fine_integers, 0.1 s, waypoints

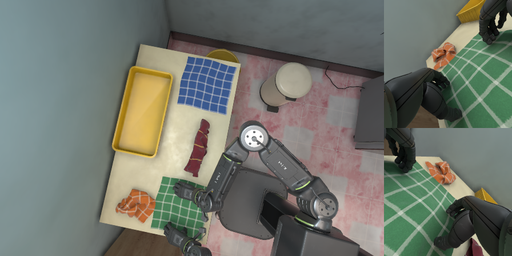R 502 -79 17, 4 0 -100, 100 9 4, 56, tips 13 5 104, 18 73 105, 4 74 105, -10 75 103, -22 73 92. L 495 82 17, 3 0 -100, -100 2 -3, 56, tips 13 -5 104, 18 -73 105, 3 -74 105, -11 -74 102, -23 -76 92. Base. Camera 525 -288 995, 2 -7 -100, -97 -26 0
50223,-7895,1704,21053,22986,402,5617,1293,465,10403,1755,7321,10504,365,7364,10503,-1050,7458,10251,-2200,7298,9220,49494,8176,1709,-21821,22279,-407,5601,1283,-506,10434,1797,-7326,10492,314,-7409,10547,-1059,-7408,10237,-2302,-7561,9151,0,0,0

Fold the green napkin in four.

50208,-7928,1006,20959,23091,440,5628,1288,429,10404,1760,7354,10484,361,7345,10501,-1056,7475,10253,-2276,7572,9103,49495,8171,957,-21818,22276,-419,5610,1280,-503,10430,1801,-7307,10492,313,-7390,10545,-1063,-7376,10237,-2274,-7564,9102,-76,8,0
